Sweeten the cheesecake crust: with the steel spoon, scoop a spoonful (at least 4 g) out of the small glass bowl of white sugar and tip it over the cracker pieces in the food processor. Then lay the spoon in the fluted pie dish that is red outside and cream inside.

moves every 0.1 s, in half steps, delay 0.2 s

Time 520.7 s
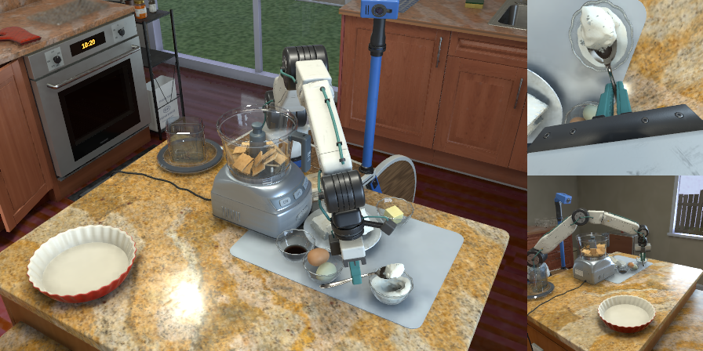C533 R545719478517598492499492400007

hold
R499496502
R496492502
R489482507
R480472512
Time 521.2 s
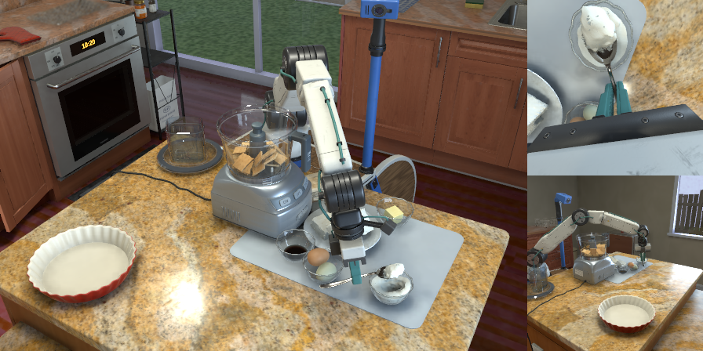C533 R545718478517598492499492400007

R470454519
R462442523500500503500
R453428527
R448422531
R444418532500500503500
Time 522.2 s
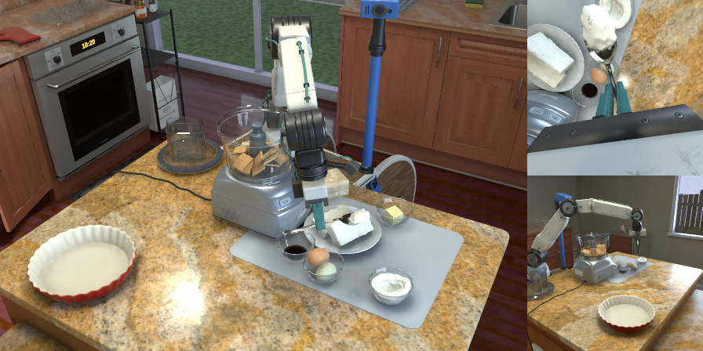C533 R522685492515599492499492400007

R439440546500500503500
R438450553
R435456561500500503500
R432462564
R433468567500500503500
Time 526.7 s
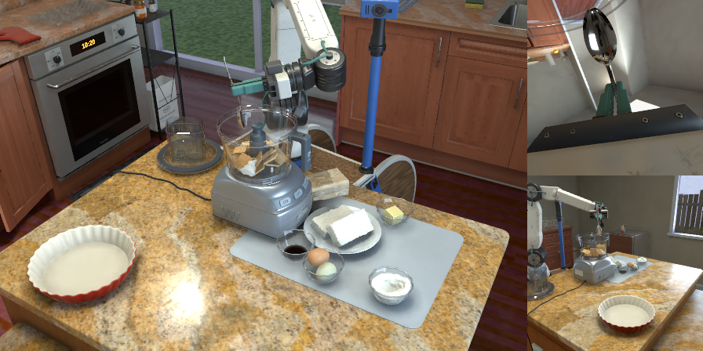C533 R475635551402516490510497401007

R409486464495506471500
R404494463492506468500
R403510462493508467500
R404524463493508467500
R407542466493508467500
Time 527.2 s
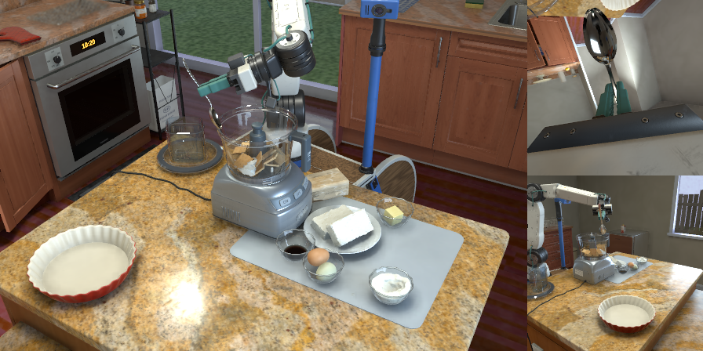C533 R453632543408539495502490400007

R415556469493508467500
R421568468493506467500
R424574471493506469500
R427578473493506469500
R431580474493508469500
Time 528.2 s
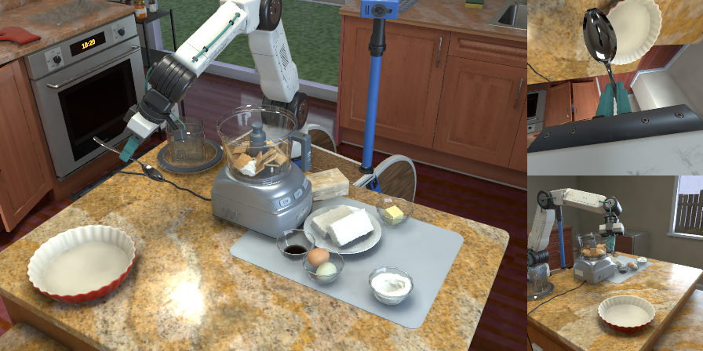C533 R410670526448585498479485403007

R444590477493506469500
R446590475493506469500
R447590476493506469500
R449592478493508469500
R452592477494508472500
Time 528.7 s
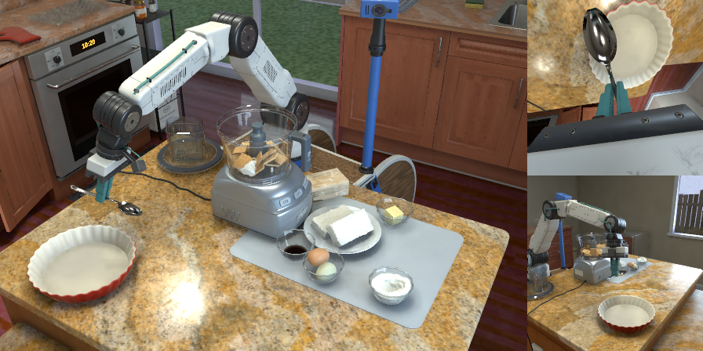C533 R394694519474596496468487406007

R460590479496506476500
R470584484496504482500
R482578491496502489500
R492568497
R499550502
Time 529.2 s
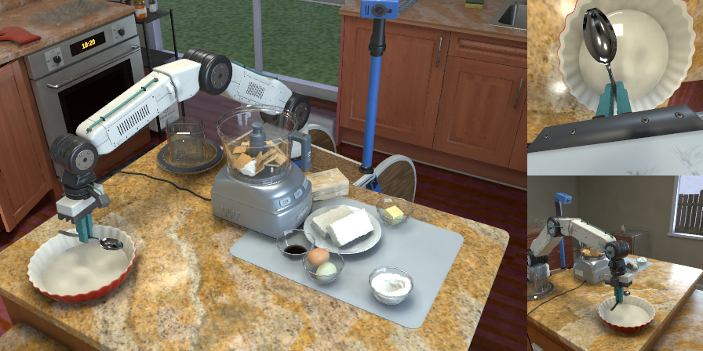C533 R383719514496600493460491409007

R500538500
R500522500
R502510501501500498500
hold
R500500500
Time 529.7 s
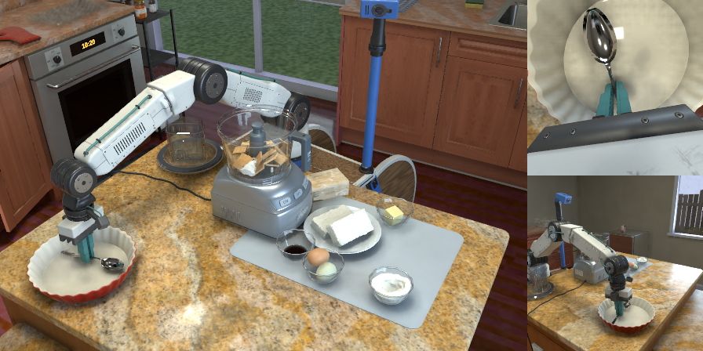C533 R383730514496600492460491409007

hold
hold
hold
R500500500500500500512
hold
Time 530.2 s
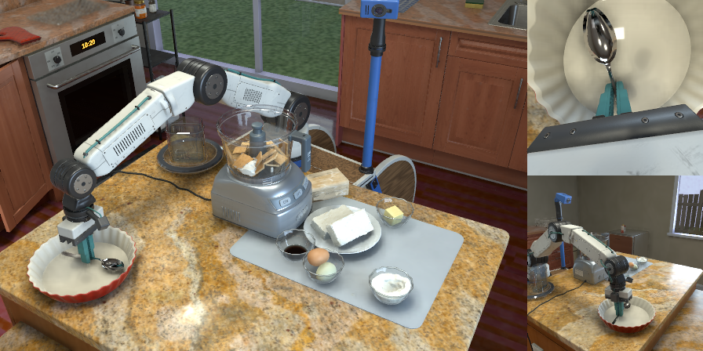C533 R383731514497600492460492409007

hold
hold
hold
hold
R500492500500500500531
R502482501
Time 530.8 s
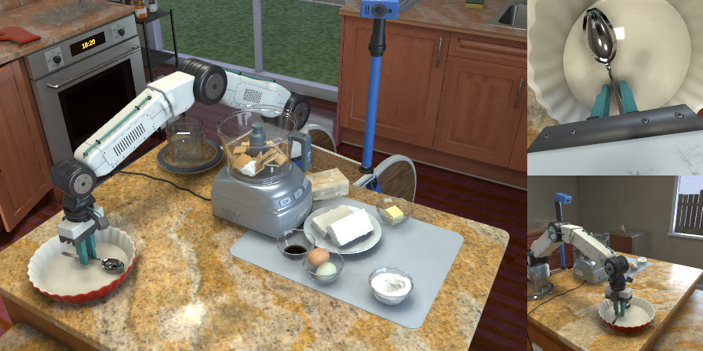C533 R383731514497600492460492409019

R502460501
R500442503
R500426503
R500418503
R502422501
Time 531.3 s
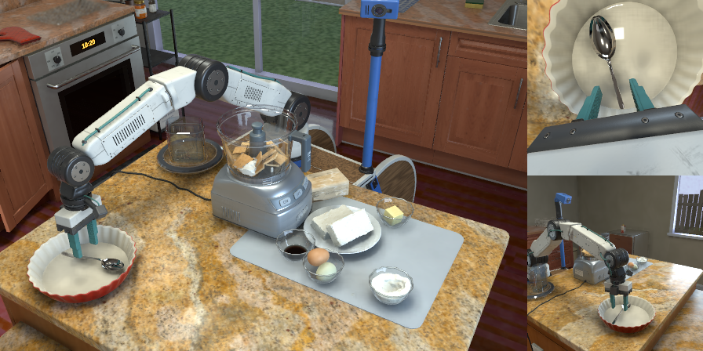C533 R383718514497600492460492409050

R502434501
R502458501
R499478502
R500494500
R500498500
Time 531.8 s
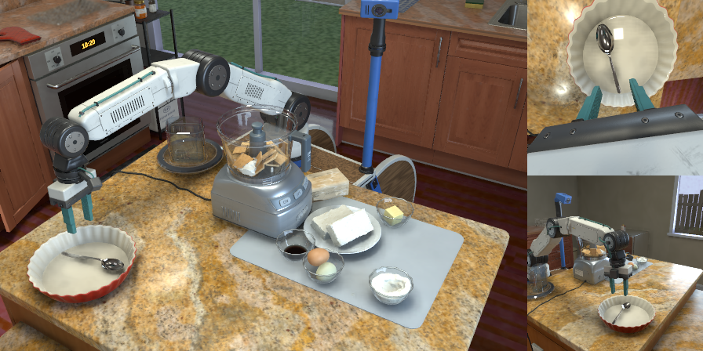C533 R383703515497600492460492409050

hold
hold
hold
hold
hold
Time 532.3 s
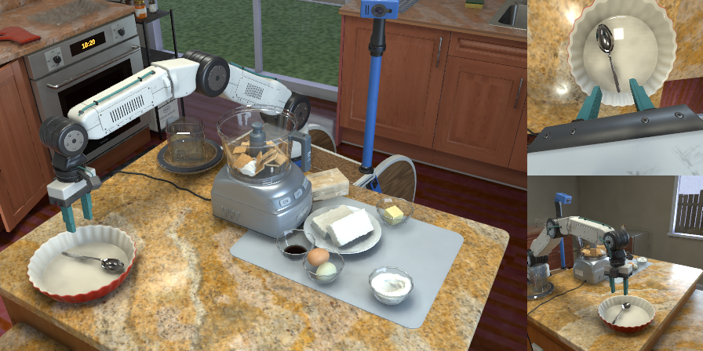C533 R383703515497600492460492409050

hold
hold
hold
hold
hold
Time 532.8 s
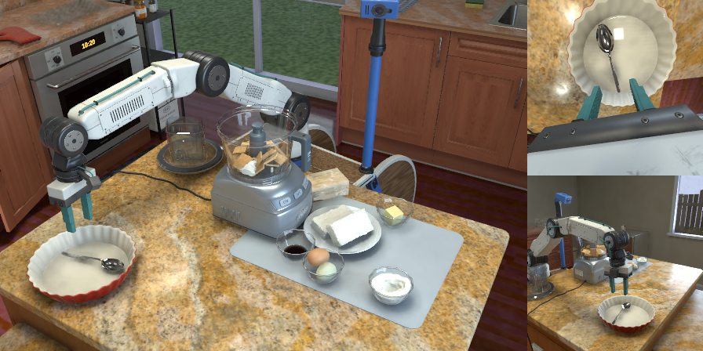C533 R383703515497600492460492409050

done
